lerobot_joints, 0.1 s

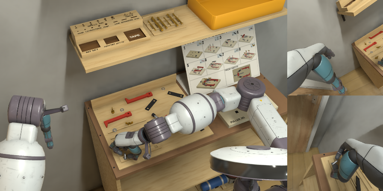R joints 124 18 -86 117 53 -70 60, 612 230 29, 7 7 -100, 71 70 10, 10, tips 24 37 134, 26 79 135, 9 54 92. L joints 143 79 -68 106 87 -93 26, 643 495 317, 0 0 -100, -100 0 0, 119, tips 22 14 152, 30 -130 154, 6 -130 154. Torso joints 281. Base. Camera -136 444 1195, 64 -26 -72, -40 -92 -2
{"right_j1.pos": 123.5, "right_j2.pos": 17.5, "right_j3.pos": -86.1, "right_j4.pos": 116.9, "right_j5.pos": 53.5, "right_j6.pos": -70.1, "right_j7.pos": 59.8, "right_grip.pos": 8, "right_thumb_x.pos": 24.1, "right_thumb_y.pos": 36.8, "right_thumb_z.pos": 133.6, "right_index_x.pos": 26.2, "right_index_y.pos": 79.5, "right_index_z.pos": 135.5, "right_middle_x.pos": 8.8, "right_middle_y.pos": 54.0, "right_middle_z.pos": 92.5, "left_j1.pos": 143.1, "left_j2.pos": 79.5, "left_j3.pos": -68.4, "left_j4.pos": 106.0, "left_j5.pos": 87.1, "left_j6.pos": -92.9, "left_j7.pos": 25.8, "left_grip.pos": 100, "left_thumb_x.pos": 21.5, "left_thumb_y.pos": 13.6, "left_thumb_z.pos": 151.9, "left_index_x.pos": 29.9, "left_index_y.pos": -129.6, "left_index_z.pos": 153.6, "left_middle_x.pos": 5.8, "left_middle_y.pos": -130.2, "left_middle_z.pos": 154.5, "t1.pos": 281.1, "forward.pos": 0.0, "left.pos": 0.0, "turn_left.pos": 0.0}

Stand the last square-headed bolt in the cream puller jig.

{"right_j1.pos": 123.5, "right_j2.pos": 17.5, "right_j3.pos": -86.1, "right_j4.pos": 116.9, "right_j5.pos": 53.5, "right_j6.pos": -70.1, "right_j7.pos": 59.7, "right_grip.pos": 2, "right_thumb_x.pos": 24.1, "right_thumb_y.pos": 41.7, "right_thumb_z.pos": 133.6, "right_index_x.pos": 26.2, "right_index_y.pos": 74.8, "right_index_z.pos": 135.5, "right_middle_x.pos": 8.8, "right_middle_y.pos": 54.0, "right_middle_z.pos": 92.6, "left_j1.pos": 143.1, "left_j2.pos": 79.5, "left_j3.pos": -68.4, "left_j4.pos": 106.0, "left_j5.pos": 87.1, "left_j6.pos": -92.9, "left_j7.pos": 25.8, "left_grip.pos": 100, "left_thumb_x.pos": 21.5, "left_thumb_y.pos": 13.6, "left_thumb_z.pos": 151.9, "left_index_x.pos": 29.9, "left_index_y.pos": -129.6, "left_index_z.pos": 153.6, "left_middle_x.pos": 5.8, "left_middle_y.pos": -130.2, "left_middle_z.pos": 154.5, "t1.pos": 281.1, "forward.pos": 0.0, "left.pos": 0.1, "turn_left.pos": 0.0}
